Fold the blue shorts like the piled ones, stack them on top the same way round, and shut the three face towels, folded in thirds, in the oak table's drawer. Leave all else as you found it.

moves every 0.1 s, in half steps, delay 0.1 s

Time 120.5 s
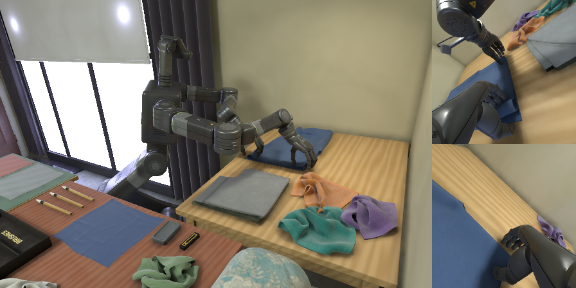C523 R582654536498600501589503455052t514513624i521580625m504580625r487581621l472582609e502600493 L530653568507600498407508535052t515486625i521420625m504420625r487420622l473417609e507606658

R496506501t501500500
hold
hold
R496506501t501502501i500498500m500498500r500498500l500498500 L501508502t500499500i500502500m500502500r500502500l500502500
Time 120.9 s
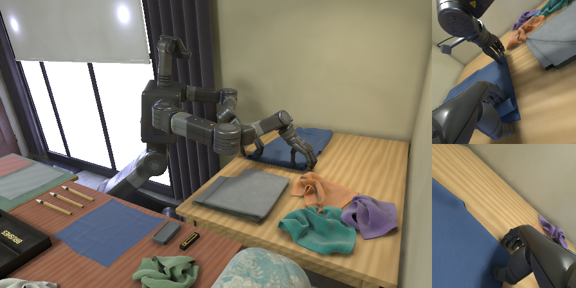C523 R582654536498600502589503455051t514514624i521580625m504580625r487581621l472582609e502601493 L529654568507600497407507535051t515486624i521420625m504420625r487420622l473417609e507606658

R495506504t501507500i500496500r500494500l500494500 L503508501t501493500i500503500r500505500l500506500
R493506505t502521497i499489499m500495499r500494500 L503508501t502480497i500509499m500505499r500505500
Rt503527495i499487498m500493499r500494500l501495500 L504508500499498498500t502472494i500513498m500507498r500504500
R494506502t501498500i500499500m500499500r500498500l501499500 L504508500499498496500t503463488i499519496m500511497r500504500l500503500
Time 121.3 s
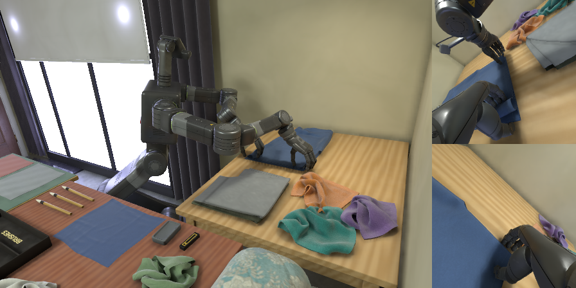C523 R581654537497600502589503455038t514522624i521572625m504576625r487575622l472577609e502601493 L530654568507600498407507535037t516476623i521425625m504423625r487424622l473423609e507607658

Rt501501500i500499500m500499500r500497500l500497500 L503504501t502475491i499518496m500511498r500506500l500506500
R496506500498500501500t502511498i500494499m500497500r500494500l500494500 L501504502t501489497i500513498r500507500l500507500
R493506503t503524494i500486497m500493499 L499502503t500502503i500508499m500505501r500507500l500507500
R493504503t504537486i500482494m500490497 L501502502500500500500t499506504i500506500r500506500l500506500
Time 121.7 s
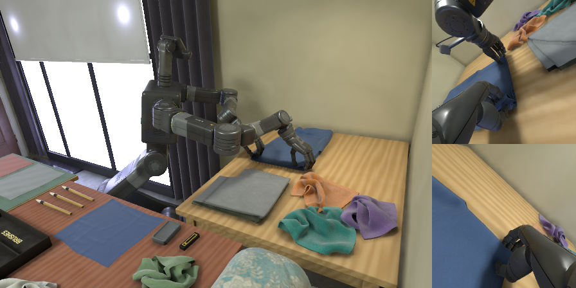C523 R580654537497600502589504455029t515526623i520566624m504573625r487570622l472572609e502601493 L531654567509600496407509534003t517452617i521435624m504433623r487431622l473429609e507607658

R494504500500500500500t505536484i500483494m500490497r500497500l500497500 L500504500t499507504i500504500r500505500l500505500
R496502500t503523490i500489497r500495500l500496500 L500504500499500498500t499509504i500502500r500502500l500502500
R496500500t502514495i499490498m500496500r500495500l500495500 L498504501t499516505i500496501m500500501r500499500l500498500
R494502502501500502500t501511496i499490498r500495500l500495500 L501504502t499514504i500498501l500498500
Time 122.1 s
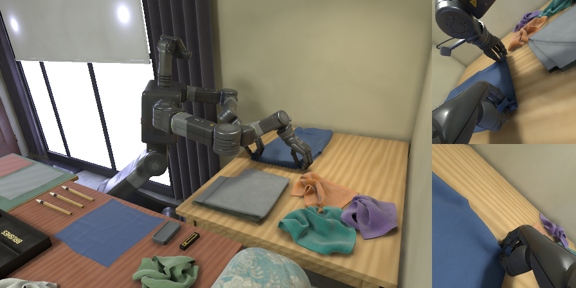C523 R580654538496600502590504456001t517545619i521559623m504562622r487565622l472567609e502601492 L532654567510599496407511534010t516460622i521437624m504435624r487436622l473434609e507607658

R494502502t501509497i499491498m500498501r500495500l500495500 L503504501502500499500t499508502i500500501m500500501r500501500l500501500
R494504500t501506498r500496500l500495500 Lt500500501i500500501m500499500r500503500l500504500
R493504503t501507498m500498501r500497500 L503506501499500498500t501488497i500505499m500502500r500504500
R491504504500500504500i500490497r500497500 L503506501499500498500t502475490i500512496m500506498l500503500
